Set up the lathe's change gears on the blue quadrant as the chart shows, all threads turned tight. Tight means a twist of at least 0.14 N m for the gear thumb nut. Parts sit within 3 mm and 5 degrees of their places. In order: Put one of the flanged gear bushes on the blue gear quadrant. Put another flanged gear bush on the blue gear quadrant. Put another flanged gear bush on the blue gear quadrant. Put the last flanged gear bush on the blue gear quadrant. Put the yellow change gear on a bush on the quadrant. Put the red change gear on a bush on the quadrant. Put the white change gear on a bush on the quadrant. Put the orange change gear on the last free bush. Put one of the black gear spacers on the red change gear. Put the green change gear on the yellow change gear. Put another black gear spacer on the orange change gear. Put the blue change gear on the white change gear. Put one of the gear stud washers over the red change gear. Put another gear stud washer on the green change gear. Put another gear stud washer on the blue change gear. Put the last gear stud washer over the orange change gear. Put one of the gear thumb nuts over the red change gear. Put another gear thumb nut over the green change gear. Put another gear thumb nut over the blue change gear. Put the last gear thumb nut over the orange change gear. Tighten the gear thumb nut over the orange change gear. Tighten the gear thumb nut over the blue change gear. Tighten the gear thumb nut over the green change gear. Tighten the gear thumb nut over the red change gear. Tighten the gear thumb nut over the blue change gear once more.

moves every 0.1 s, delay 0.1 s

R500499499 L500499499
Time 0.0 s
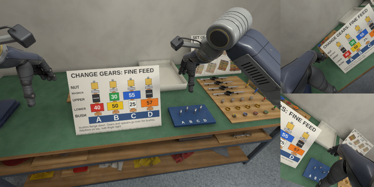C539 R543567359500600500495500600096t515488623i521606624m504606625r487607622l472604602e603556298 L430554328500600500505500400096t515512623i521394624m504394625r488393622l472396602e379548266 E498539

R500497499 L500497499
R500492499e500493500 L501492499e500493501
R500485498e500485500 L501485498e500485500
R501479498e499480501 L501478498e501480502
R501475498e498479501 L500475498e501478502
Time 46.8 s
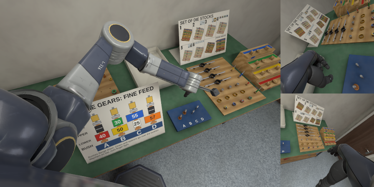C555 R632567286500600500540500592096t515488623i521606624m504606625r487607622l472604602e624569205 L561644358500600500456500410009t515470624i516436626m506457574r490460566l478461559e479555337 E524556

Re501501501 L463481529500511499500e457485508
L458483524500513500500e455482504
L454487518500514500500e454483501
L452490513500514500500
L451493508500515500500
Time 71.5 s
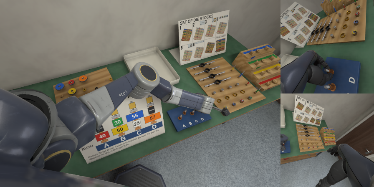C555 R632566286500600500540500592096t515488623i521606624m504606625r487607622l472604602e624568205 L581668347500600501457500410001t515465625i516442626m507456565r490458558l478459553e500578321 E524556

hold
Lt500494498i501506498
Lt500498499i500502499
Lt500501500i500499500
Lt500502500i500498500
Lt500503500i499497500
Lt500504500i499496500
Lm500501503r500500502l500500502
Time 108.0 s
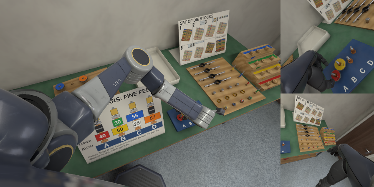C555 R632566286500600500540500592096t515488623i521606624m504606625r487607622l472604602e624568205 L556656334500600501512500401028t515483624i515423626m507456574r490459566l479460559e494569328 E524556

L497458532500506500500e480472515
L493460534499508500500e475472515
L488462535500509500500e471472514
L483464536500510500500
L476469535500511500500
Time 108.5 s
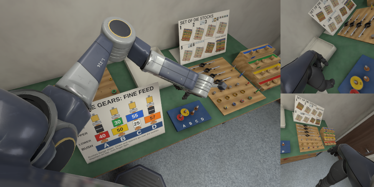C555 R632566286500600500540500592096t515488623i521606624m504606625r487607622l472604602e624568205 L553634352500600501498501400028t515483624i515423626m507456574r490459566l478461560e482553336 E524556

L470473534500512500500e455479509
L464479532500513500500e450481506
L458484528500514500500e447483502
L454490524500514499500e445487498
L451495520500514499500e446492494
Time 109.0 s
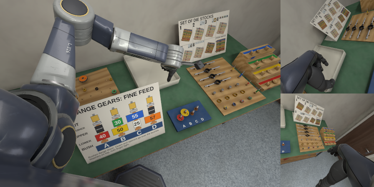C555 R632566285500600500540500592096t515488623i521606624m504606625r487607622l472604602e624568205 L534622369500600500474500404028t515483624i515423626m507456574r490459566l478461560e457542340 E524556

L449500516500514500500e447494490
L448504512500514500500e450495486
L448507509500513500500e455496484
L448510506500512500500e459496482
L448512503500512500500e462496480
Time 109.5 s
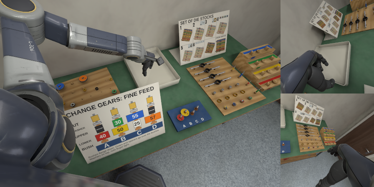C555 R632566285500600500540500592096t515488623i521606624m504606625r487607622l472604602e624569205 L507624377500600501450500413028t515483624i515423626m507456574r490459566l478461560e428538334 E524556

L447513501500512500500e462503478
L448514500500512500500e465507478
L449516498500512500500e469509478
L450517496500511500500e465523473
L451517495500511500500e461541466
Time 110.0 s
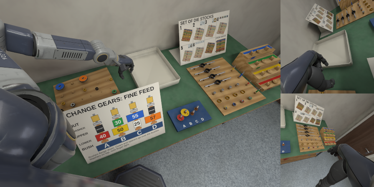C555 R632566286500600500540500592096t515488623i521606624m504606625r487607622l472604602e624568205 L479632377500600501432501426028t515483624i515423626m507456574r490459566l478461560e408539321 E524556

L452518493500511500500
L451519492500511500500
L451519491500510501500
L451519490501510501500
L452519489501510500500e492528472
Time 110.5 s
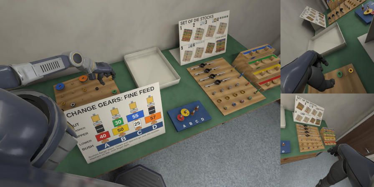C555 R632566286500600500540500592096t515488623i521606624m504606625r487607622l472604602e625568205 L453642374500600500420501440028t515483624i515423626m507456574r490459566l478461560e392561301 E524556

L452520488500510500500e495522476
L452520487500510501500e498519481
L452519486500510501500e499516483
L452519484500509501500e500513488
L453518483500509501500
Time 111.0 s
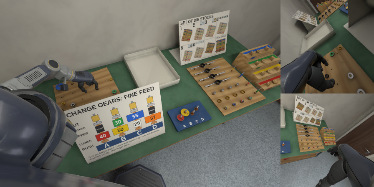C555 R632566286500600500540500592096t515488623i521606624m504606625r487607622l472604602e624568205 L426653367501600501410501456028t515483624i515423626m507456574r490459566l478461560e389574288 E524556

L453517481500509500500
L454515480500508500500
L461512482500507501500
L469508484500506501500e500500503
L478505487499504501500
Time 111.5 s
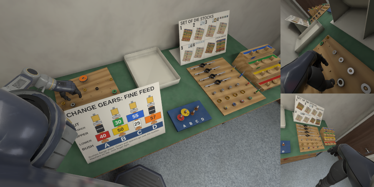C555 R632566286500600500540500592096t515488623i521606624m504606625r487607622l472604602e625568206 L403661357501600502405501469028t515483624i515423626m507456574r490459566l478461560e390580284 E524556

L485502491499503501500
hold
L498500498500500500500
L500499499
L500499499
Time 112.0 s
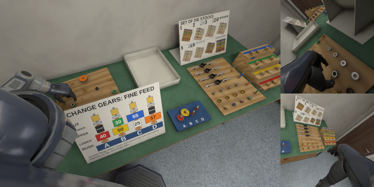C555 R632566286500600500540500592096t515488623i521606624m504606625r487607622l472604602e625568205 L398663354500600501404500472028t515483624i515423626m507456574r490459566l478461560e390580284 E524556

hold
hold
L501500499
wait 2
L500500499t500499500i500501500
L500504499t500495500i500505500
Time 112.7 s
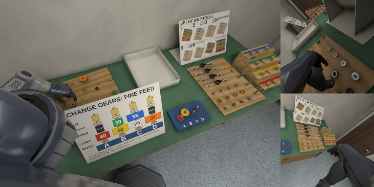C555 R632566286500600500540500592096t515488623i521606624m504606625r487607622l472604602e625568205 L398663354500600501404500472028t515483624i515423626m507456574r490459566l478461560e390580284 E524556

L500508499
L500510499500501500500i500504499m500500499l501500499
L500510500i500502500m499500500
L499510500t500497499i500505499m500500499
L500510499t500501500i500499500m500501500
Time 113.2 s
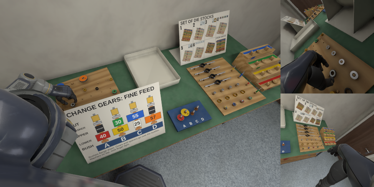C555 R632566286500600500540500592096t515488623i521606624m504606625r487607622l472604602e625568205 L398667354500600500404500473021t515478624i515429625m506456574r490459566l479461559e392582286 E524556

L500510499t500501500i500499500
L499510499t500501501m500500501
L500508499
L501505499
hold
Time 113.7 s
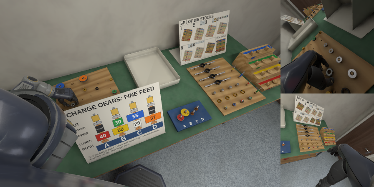C555 R632566286500600500540500592096t515488623i521606624m504606625r487607622l472604602e625568205 L398673354500600500404500473021t515478625i516429625m506457574r490459566l479461559e394585288 E524556

hold
Lt500493499i499504500
hold
Lt500493500i500504500
L499501499t500496500i500505500
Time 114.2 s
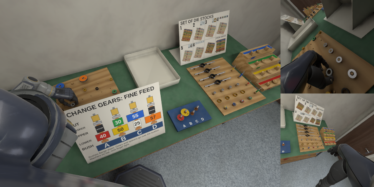C555 R632566286500600500540500592096t515488623i521606624m504606625r487607622l472604602e624568206 L398673354500600500404500473014t515473624i515431625m506457574r490459566l479461559e394586288 E524556

Lt500497500i500505500
Lt500496500i500505500
L499501499t500496500i501506500
Lt500498499i501505499
Lt500493497i501510497m500500498r500500498l500499499
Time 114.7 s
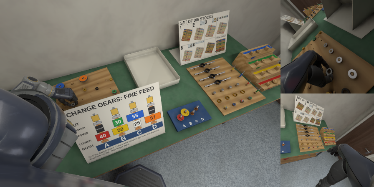C555 R632566286500600500540500592096t515488623i521606624m504606625r487607622l472604602e624568206 L398673355501600501404501473010t515470625i515434626m506456574r490459566l479461559e394586289 E524556

Lt501487496i502515495m500500497r500500497l500500497
L499497499t501486496m500500497r500500497l501500497
L499491498t501486496m500500497r500500497l501500497
L500481499m500500497r500500497e492487494
L502472500t501492498m500500497r500500497l500500498e489482492
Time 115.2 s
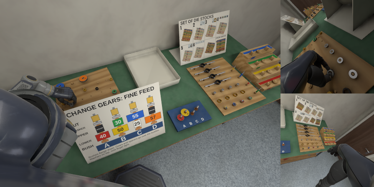C555 R632566286500600500540500592096t515488623i521606624m504606625r487607622l472604602e624568205 L398670354500600500404500473001t515465623i516442624m507456570r490459562l479461555e393585287 E524556

L513469506t501491497i501508497m500500497r500500497l500500498e491484494
L529473515500499500500m500500497l500499498e495488501
L540478521500498500500m500500497r500499497l500499498e498489508
L545482522500497500500t501495499i501504500m500500497e501493512
L546484521500497499500m500500497l500499499e502492514
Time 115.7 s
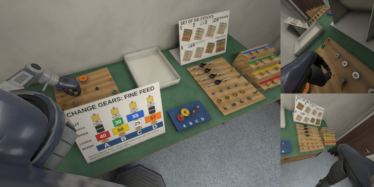C555 R632566286500600500540500592096t515488623i521606624m504606625r487607622l472604602e625568206 L411656362500600500404500471000t516459621i517447622m507456566r490459557l479460552e390577287 E524556

L537487516501498499500t499504503i499495503m499500509r500501509l500501508e502494513
L518494507t499503503i499497503e502499506
Lt499501502i499499502
L499500498t500496500i500504500
L499500498500500500500t500496500i500505500
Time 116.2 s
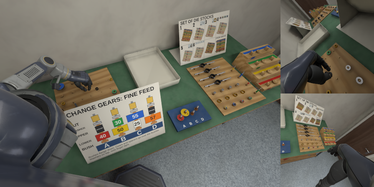C555 R632566286500600500540500592096t515488623i521606624m504606625r487607622l472604602e624568205 L423652367500600501405500469000t515461625i516445626m506456574r490460566l479461560e390575291 E524556

Lt501494498i501506498r500500499l500500499
Lt501490496i502511496m500500498r500500498l501500498
L498500497500499500500t501494497i501506497
L494502495500498500500t500506500i499494500m500500499r499500500
L488505490500496500500t500517501i499483501m500500502r500500501l500500501
